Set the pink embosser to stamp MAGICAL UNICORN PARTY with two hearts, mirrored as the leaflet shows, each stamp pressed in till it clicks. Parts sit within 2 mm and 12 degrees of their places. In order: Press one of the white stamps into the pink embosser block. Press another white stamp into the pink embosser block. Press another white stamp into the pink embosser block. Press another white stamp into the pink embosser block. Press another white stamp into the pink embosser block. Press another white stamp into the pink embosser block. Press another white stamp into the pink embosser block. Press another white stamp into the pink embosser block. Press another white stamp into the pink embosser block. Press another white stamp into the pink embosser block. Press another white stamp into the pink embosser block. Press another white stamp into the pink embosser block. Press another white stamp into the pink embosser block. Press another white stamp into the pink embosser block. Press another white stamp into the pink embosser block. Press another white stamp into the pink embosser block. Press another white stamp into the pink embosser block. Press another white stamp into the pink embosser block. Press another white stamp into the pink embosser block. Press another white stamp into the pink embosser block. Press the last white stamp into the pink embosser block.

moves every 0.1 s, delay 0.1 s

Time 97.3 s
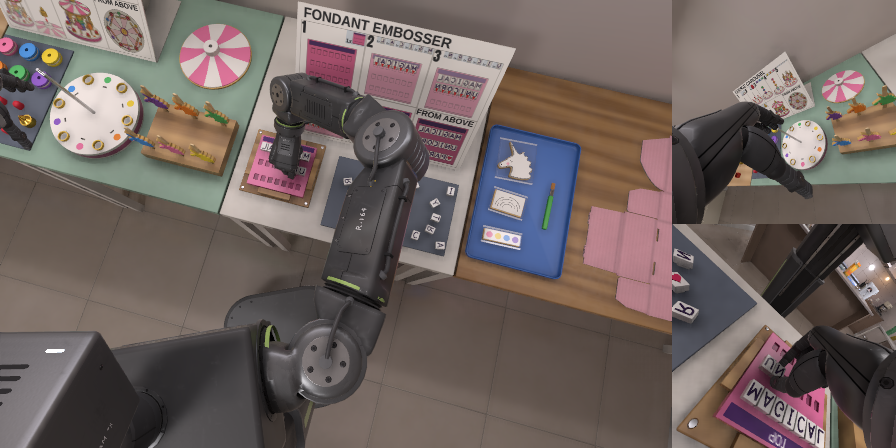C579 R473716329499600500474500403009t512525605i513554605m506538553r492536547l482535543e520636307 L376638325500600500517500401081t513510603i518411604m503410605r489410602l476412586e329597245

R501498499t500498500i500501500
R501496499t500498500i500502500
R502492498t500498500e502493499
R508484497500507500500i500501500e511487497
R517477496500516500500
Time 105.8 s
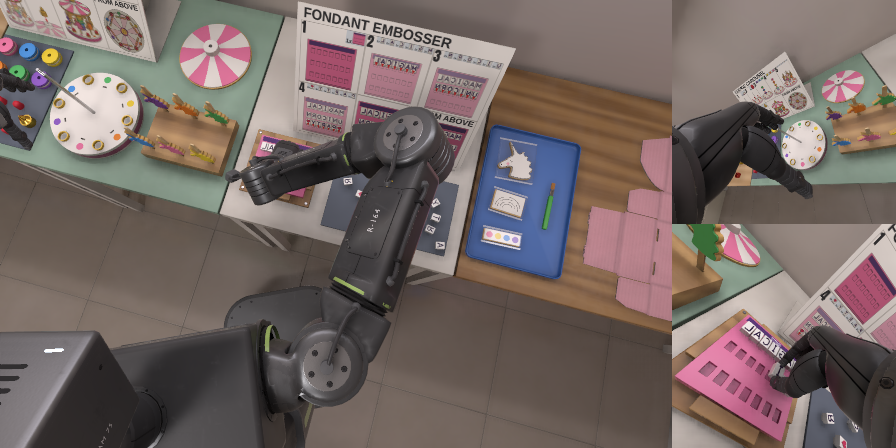C579 R469712330501600500526500597007t512526604i513554605m505538553r491535547l482535543e527629305 L376638325500600500517500401081t513510603i518411604m503410605r489410602l476412586e329597245

R501500499
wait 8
R501500499
hold
hold
R501502500
R502504500
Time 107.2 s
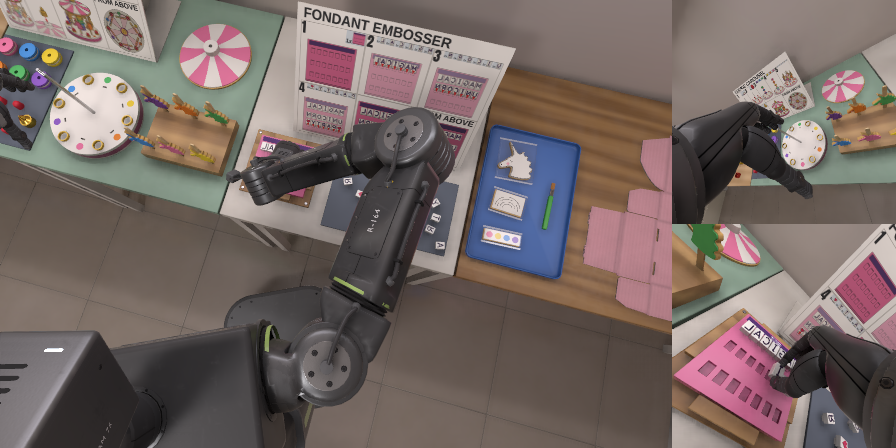C579 R469712330501600500526500597007t512526604i513554605m505538553r491535547l482535543e528629305 L376638325500600500517500401081t513510603i518411604m503410605r489410602l476412586e329597245

R502507500
R502508499500500501500
R501508499
R500507499
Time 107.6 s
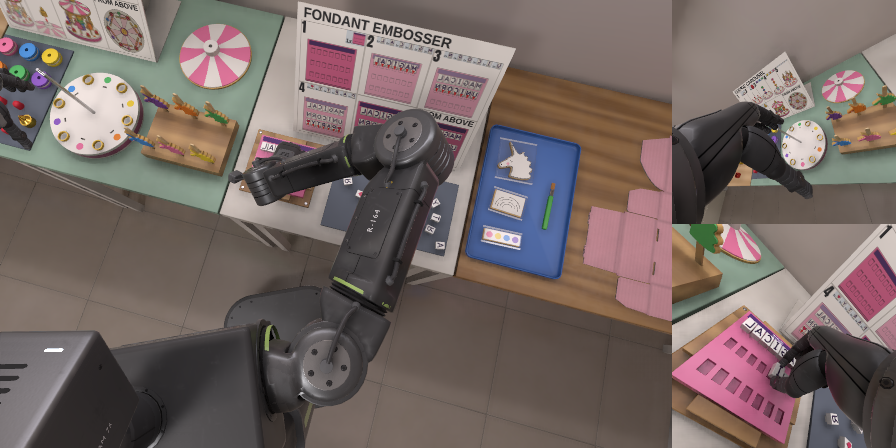C579 R469715330500600500526500597007t512526604i513554605m505538553r491535547l482535543e528630304 L376638325500600500517500401081t513510603i518411604m503410605r489410602l476412586e329597245

R500506499
R500505499t500512496r500501500
hold
hold
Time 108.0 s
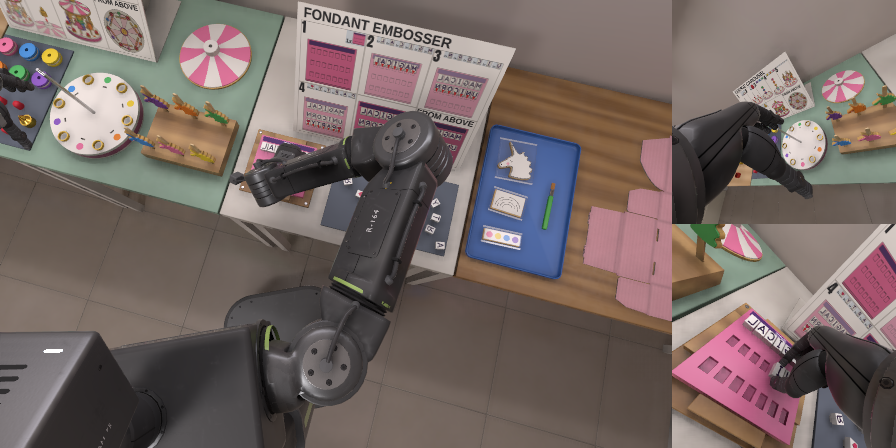C579 R469716330500600500526500597007t512526604i513553605m505538553r491536547l482535543e527632305 L376638325500600500517500401081t513510603i518411604m503410605r489410602l476412586e329597245

hold
R501501499t501509497i502490497
R501500499t500503499i500497499
R501499499t500499500i500501500
R501498499t500499500i500502500
R501496499t500498500i500502500
R502492499t500499500
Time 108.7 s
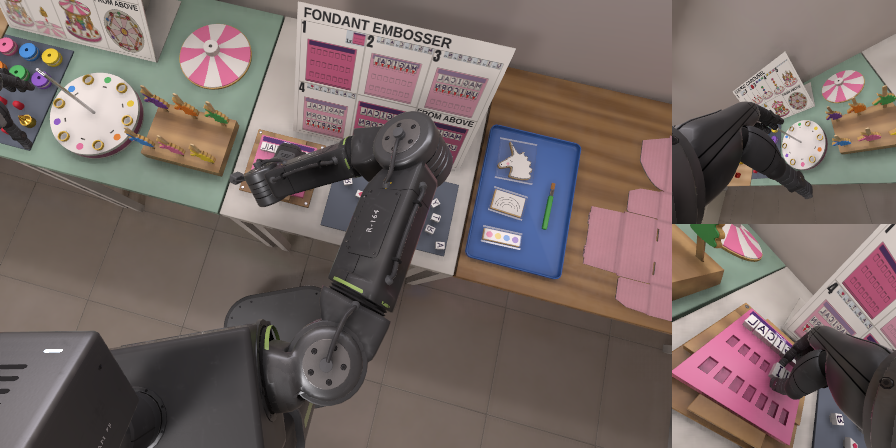C579 R469716330500600500526500597010t512524604i513555605m505538553r491536547l482535543e528632304 L376638325500600500517500401081t513510603i518411604m503410605r489410602l476412586e329597245

R508485498
R517478498500501500500t500499500m500500501r500499501l500499501e518484492
R534477497m500499505r500500503l500500502e532482482
R550480495500502500500i500501500m500500505r500498505l500499503e545483472
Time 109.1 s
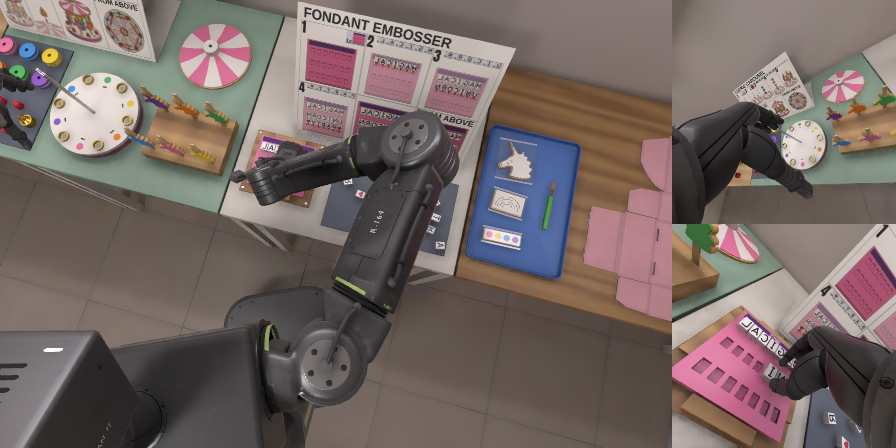C579 R471712330500600500526500597011t512523604i513556605m505538553r491536547l482535543e531629303 L376638325500600500517500401081t513510603i518411604m503410605r489410602l476412586e329597245

R561485493500502500500m500499504r500499503l501498505e554487462
R566488491500502500500m500498504r500498503e556495453
R566492487500502500500m500499503r500499503l500500502e559505443
R565495483500502500500m500499503l500500501e557516434
